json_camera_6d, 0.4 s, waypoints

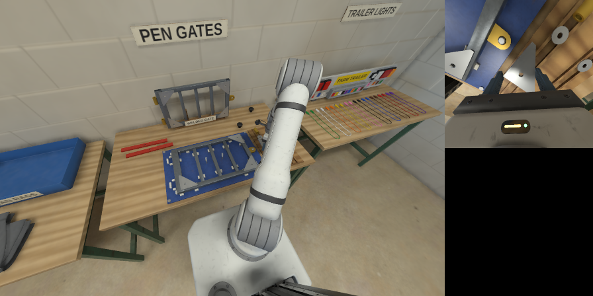R 273 -20 932, 0 63 78, 50 -67 55, 69. Base. Camera 776, 0 -63 -78
{"arm": {"position": [0.273, -0.020, 0.932], "rotation": [-0.869, -0.384, 0.313, 0.495, -0.674, 0.548], "gripper": 0.069}, "base": [0.000, 0.000, 0.000]}

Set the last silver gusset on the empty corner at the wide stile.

{"arm": {"position": [0.132, -0.029, 0.909], "rotation": [-0.618, -0.608, 0.499, 0.786, -0.482, 0.386], "gripper": 0.059}, "base": [0.000, 0.000, 0.000]}
